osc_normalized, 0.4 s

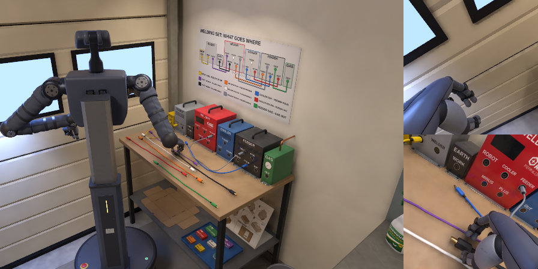R 273 -433 847, 10 6 -99, 48 -88 -1, 27, tips 15 26 124, 23 68 126, 6 68 125, -10 40 66, -22 39 60. L 291 200 985, 16 -11 -98, -86 -50 -8, 23, tips 15 -27 125, 24 -66 126, 7 -66 125, -10 -40 66, -22 -40 59. Base. Camera -1672 -212 1938, 88 -18 -44, -18 -98 3

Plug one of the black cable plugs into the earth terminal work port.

[0.001, 0.005, -0.079, 0.000, 0.000, 0.000, 0.44, 0.000, 0.000, 0.000, 0.000, 0.000, 0.000, 0.000, 0.000, 0.000, 0.000, 0.000, 0.000, 0.000, 0.000, 0.000, 0.000, 0.000, 0.000, 0.000, 0.000, 0.000, 0.50, 0.000, 0.000, 0.000, 0.000, 0.000, 0.000, 0.000, 0.000, 0.000, 0.000, 0.000, 0.000, 0.000, 0.000, 0.000, 0.000, 0.000, 0.000]
